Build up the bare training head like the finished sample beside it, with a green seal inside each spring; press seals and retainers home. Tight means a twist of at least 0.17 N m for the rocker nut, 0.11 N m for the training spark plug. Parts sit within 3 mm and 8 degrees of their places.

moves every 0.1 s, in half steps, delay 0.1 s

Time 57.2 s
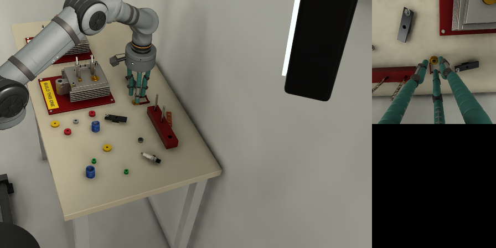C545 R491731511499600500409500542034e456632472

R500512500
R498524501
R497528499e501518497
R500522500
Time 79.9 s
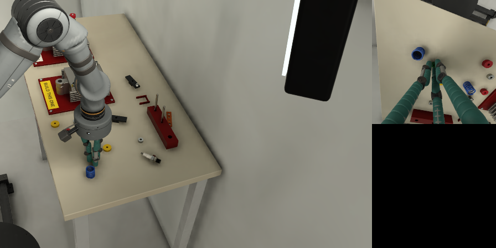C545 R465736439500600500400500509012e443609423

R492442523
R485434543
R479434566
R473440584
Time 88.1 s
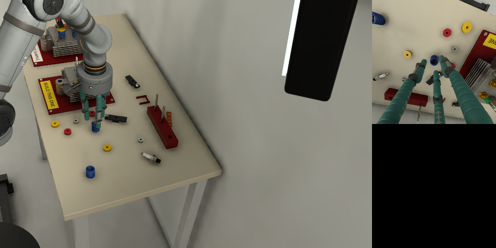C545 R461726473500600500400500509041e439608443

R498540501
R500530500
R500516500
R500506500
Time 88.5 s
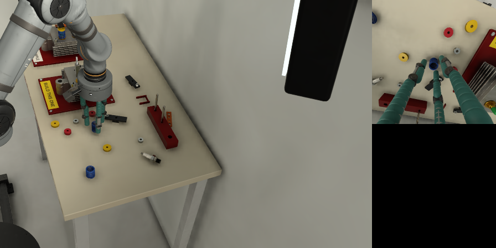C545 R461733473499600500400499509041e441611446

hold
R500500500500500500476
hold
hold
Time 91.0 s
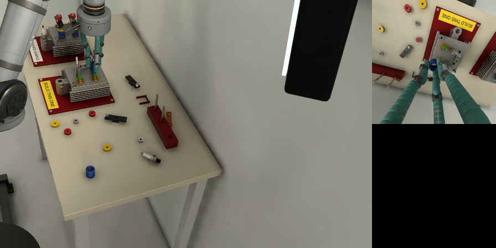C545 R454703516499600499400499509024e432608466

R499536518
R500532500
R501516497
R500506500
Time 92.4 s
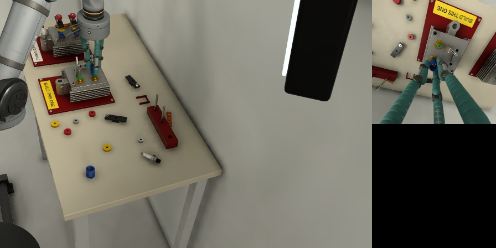C545 R453711517500600500400500509024e433612469

R500510500
R500510500
R500510500
R502510499
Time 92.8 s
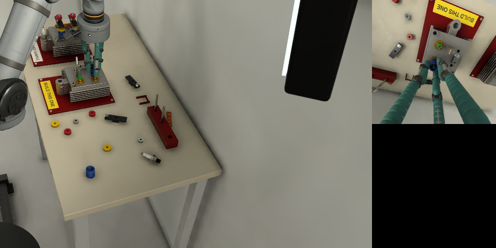C545 R454713517500600500400500509024e433612469

R502508499
R498504501
R497502503
R498502501
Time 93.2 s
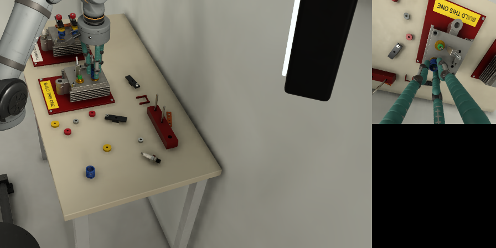C545 R454715517500600500400500509024e434613470

R502506499
R502510499
R502510499
R500508500
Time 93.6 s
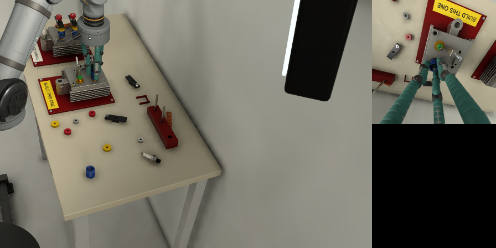C545 R454716517500600500400500509024e434613470

hold
R501502502
hold
hold
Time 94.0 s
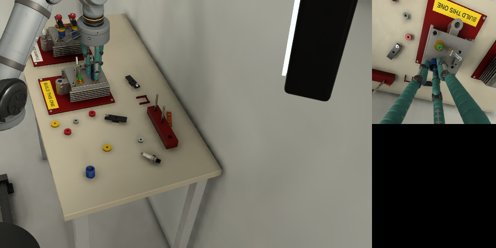C545 R453716517500600500400500509024e434613470

hold
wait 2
R500502500500500500510
R499502498500500500509
hold
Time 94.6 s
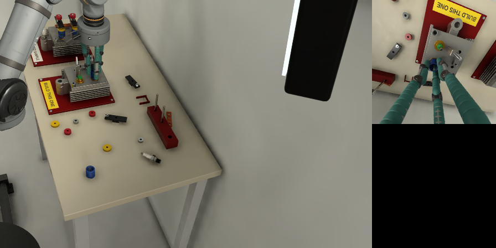C545 R454716518500600500400500509026e434613470

hold
R500496500
R501482502
R502464499
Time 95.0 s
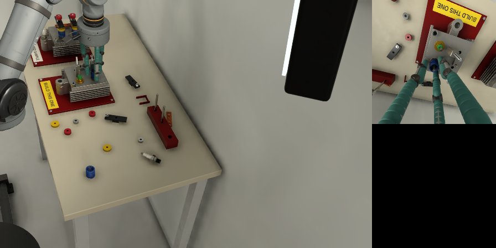C545 R453716517500600500400500509034e434613470

R503450481
R505446459500500500508
R509456432
R510474408
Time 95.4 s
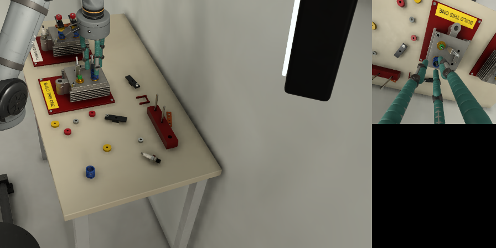C545 R454705512500600500400500509036e432606460

R512490396
R512500396
R514506395
R514510395
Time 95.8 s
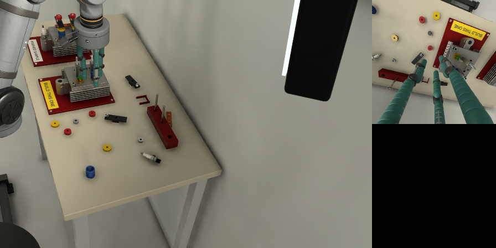C545 R457703490500600501400500509042e431600443

R512514396
R513518398
R513520398
R513522398
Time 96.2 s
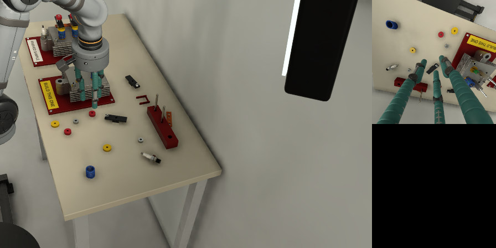C545 R459706468500600501400500509042e430597428

R513526398
R514530400
R513534402
R512538405
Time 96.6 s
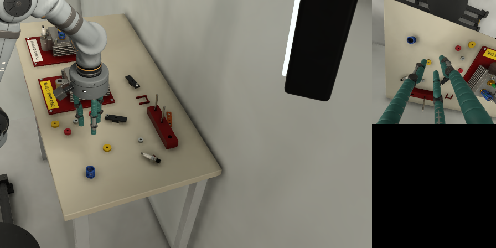C545 R462712446500600501400500509042e431597417

R511542414
R510544427
R508542449
R505538470499500498500e518520491
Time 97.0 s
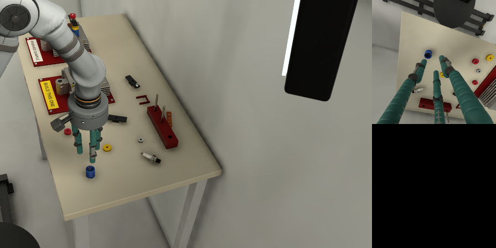C545 R464720430499600501400499509042e434599412

R503524486
R500508496
R500500500
hold
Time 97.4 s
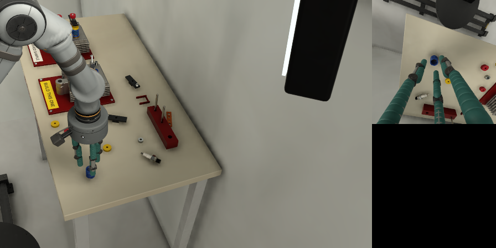C545 R464726426500600500400500509042e437602411

hold
R500514500
R501532502
R501538502
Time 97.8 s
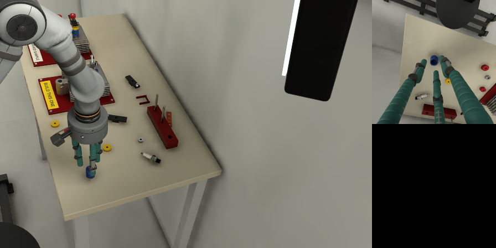C545 R464728426500600500400500509042e439603412

R501534502
R500520500
R500508500
hold
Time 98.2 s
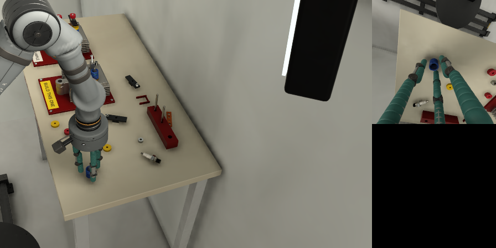C545 R465734426500600500400500509042e442606414

R500500500500500500476
hold
hold
hold
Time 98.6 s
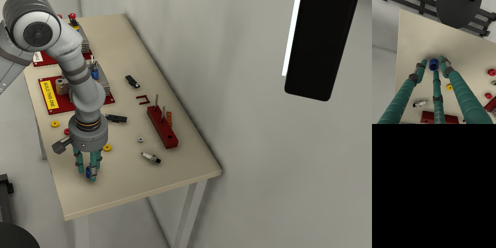C545 R464734426500600500400500509037e442606414

hold
hold
hold
R500500500500500500492
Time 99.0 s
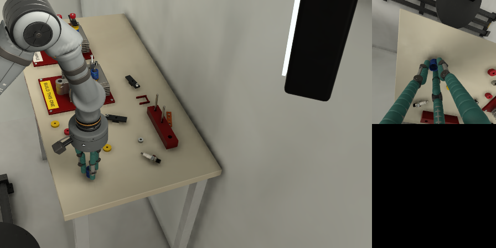C545 R465734426500600500400500509024e442606414

hold
R500498500
R500496500
R498482501
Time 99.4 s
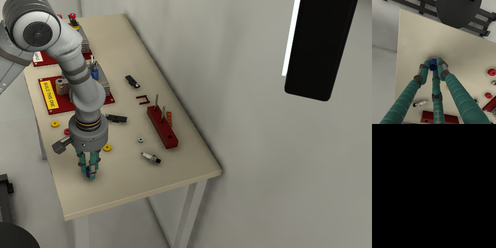C545 R465733426500600500400500509024e442606414

R497466503
R495450519
R491440536
R486438557
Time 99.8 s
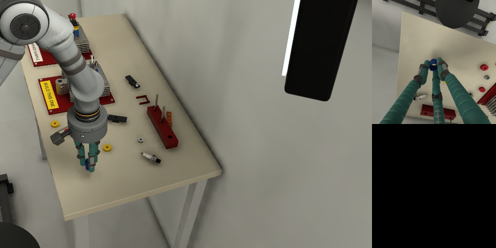C545 R463723430500600500400500509024e435600413

R481442577
R475450590
R473456595
R474462597
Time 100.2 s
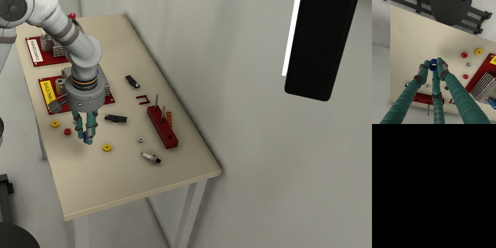C545 R459712448500600500400501509024e429596419

R475466598501500502500
R473470599
R471474600
R472476602
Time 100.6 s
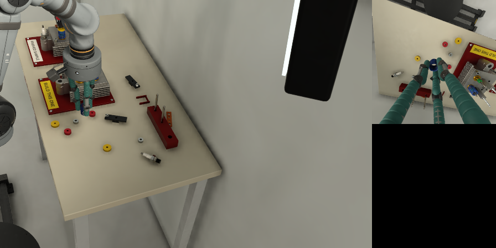C545 R453705469500600500400500509024e427596430

R474480601
R474482601
R474486601
R472488602
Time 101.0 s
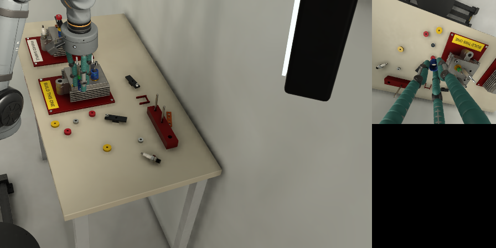C545 R448701491500600499400500509024e427598445

R471494600
R475504590e499530567
R480516575e500530558
R487528544
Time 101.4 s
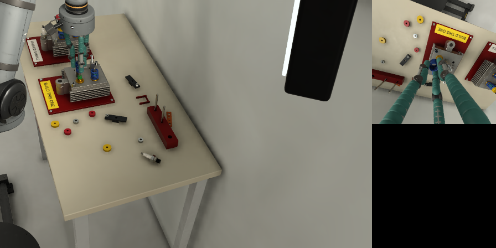C545 R443702510500600499400500509024e426604460

R496538517
R501532502
R501518497
hold
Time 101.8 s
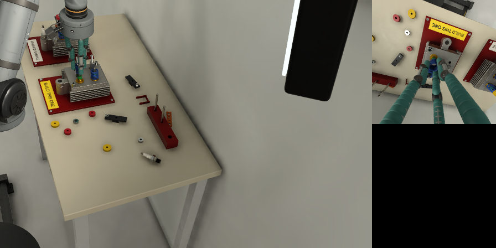C545 R442708512500600500400500509024e427606463

hold
hold
R502500499
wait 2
R500502500
R500504500
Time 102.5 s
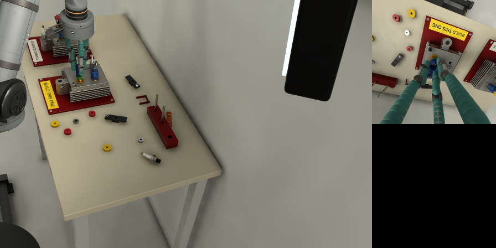C545 R442709512500600500400500509024e427606463

R497508499
R497510499
R500510500
R500510500
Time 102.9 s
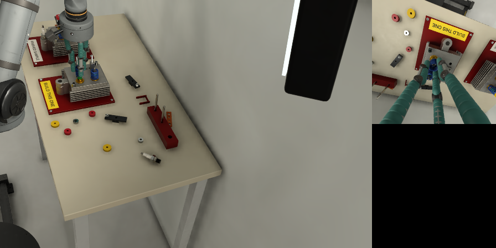C545 R442710512500600500400500509024e427607464

R500512500
R500512500
R500512500
R500512500
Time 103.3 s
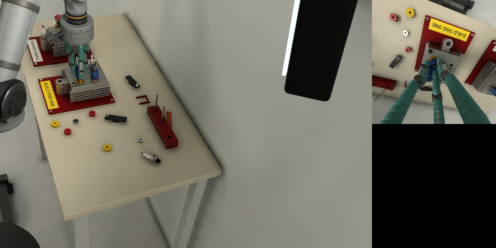C545 R442713512500600500400500509024e427608464

R502508499
R502506499
R498504501
R496502501
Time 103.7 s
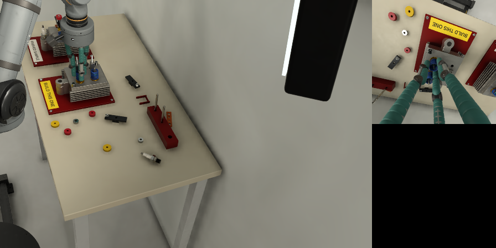C545 R442715512500600500400500509024e428609465

R496504501
R500506500
R502510499
R502510499
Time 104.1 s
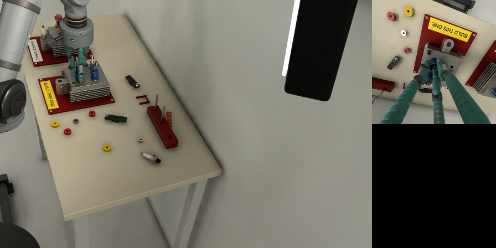C545 R442716512500600500400500509024e428609465

R502510499
R501500502500500500500
R500500500
hold
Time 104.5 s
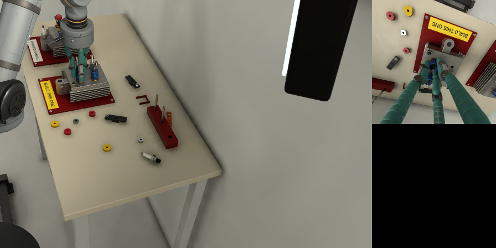C545 R442716512500600500400500509024e428609465

hold
hold
hold
R502500499498500501510
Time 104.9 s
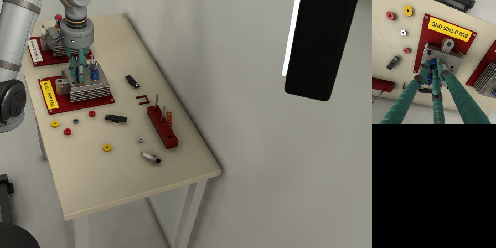C545 R442716512500600500400500509024e428609465

R502502499498500501509
hold
hold
R500498500
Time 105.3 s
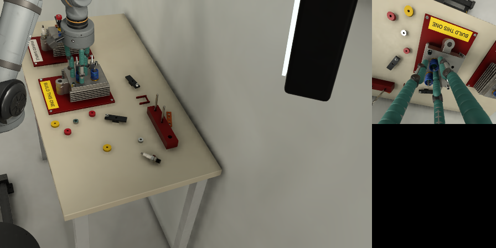C545 R442716512499600500400500509033e428609466

R500486500
R500466500
R496446491
R492434475500500500509
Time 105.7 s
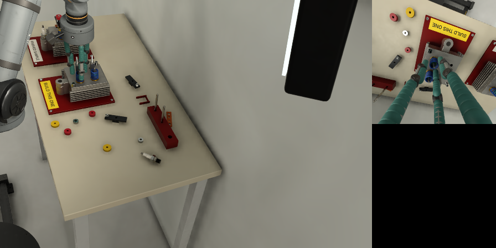C545 R442709512500600500400500509033e427606463

R482452449
R473488421
R469524407
R469544407
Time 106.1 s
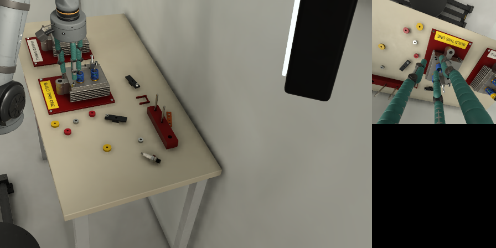C545 R437705497500600500400500509042e423600449

R470560413
R471568421
R475570432
R482568445
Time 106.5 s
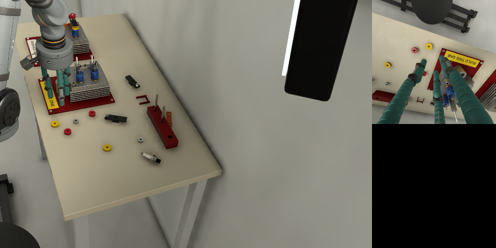C545 R430719480500600500400500509042e421600444

R487562462500500500500
R493552477
R496532489
R499514496
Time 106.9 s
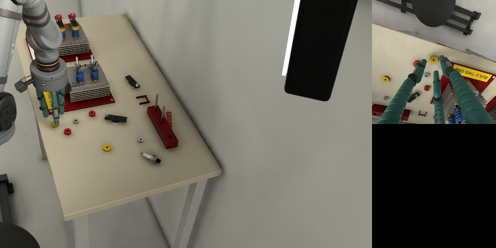C545 R428730474500600500400500509042e422604448

hold
hold
R500500500
R501512502
R501524502
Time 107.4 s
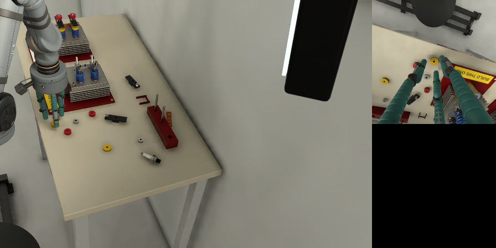C545 R428731474500600500400500509042e422605449

R501528502
R500522500
R500512500
R500504500
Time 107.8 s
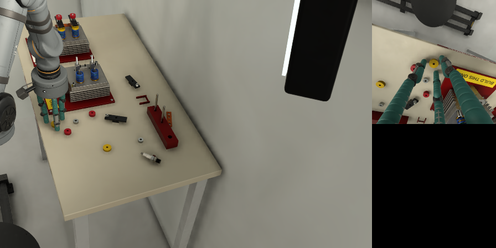C545 R428736474500600500400500509042e423608452

hold
R500500500500500500474
hold
hold
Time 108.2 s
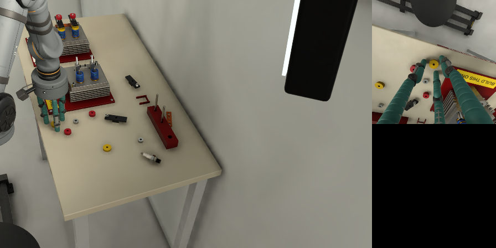C545 R428736474500600500400500509038e423608452

hold
hold
hold
hold
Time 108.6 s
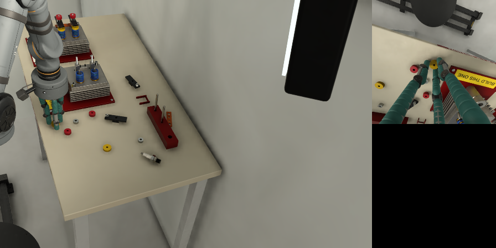C545 R428736474500600500400500509025e423608452

hold
hold
hold
R500496500
R500478500
